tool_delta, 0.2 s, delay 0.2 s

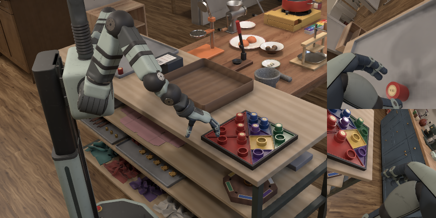R 61 835 1158, 0 100 0, 99 0 11, 81, tips 13 -10 103, 18 89 104, 3 90 105, -11 90 102. L -290 984 2332, 1 100 -1, -9 -1 -100, 45, tips 12 -10 105, 20 -68 105, 5 -68 105, -8 -34 55. Base. Camera 1039, -5 53 85, 100 9 0

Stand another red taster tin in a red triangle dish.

R500500500t500500500r500500500 L496501509500499499499t500500500i500500500m500500500r500500500 B500500500
